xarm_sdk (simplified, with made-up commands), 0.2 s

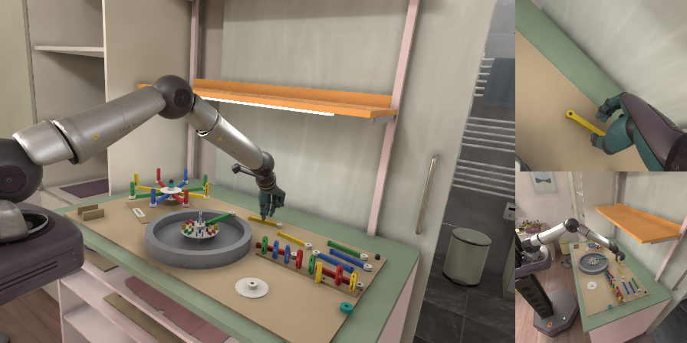R 764 -173 43, 0 0 -100, 100 6 0, 28, tips 15 25 124, 24 69 126, 6 69 126, -10 41 66, -22 39 60. Base. Camera -212 -633 483, 86 45 -26, 48 -87 8
arm.set_servo_cartesian([763.8, -172.7, 43.4, 179.7, 0.1, 93.7])
arm.set_gripper_position(251)
arm.move_thumb(15.1, 25.3, 124.5)
arm.move_index(23.5, 68.7, 125.5)
arm.move_middle(6.5, 68.7, 125.6)
arm.move_ring(-9.8, 40.6, 65.7)
arm.move_little(-21.6, 38.7, 60.0)
base.move(0.0, 0.0, 0.0)

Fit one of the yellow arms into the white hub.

arm.set_servo_cartesian([764.3, -173.6, 32.6, 180.2, -0.1, 93.2])
arm.set_gripper_position(161)
arm.move_thumb(15.1, 30.3, 124.5)
arm.move_index(23.5, 63.7, 125.5)
arm.move_middle(6.5, 62.7, 125.6)
arm.move_ring(-9.8, 40.6, 65.3)
arm.move_little(-21.4, 38.6, 60.1)
base.move(0.1, 0.0, 0.0)
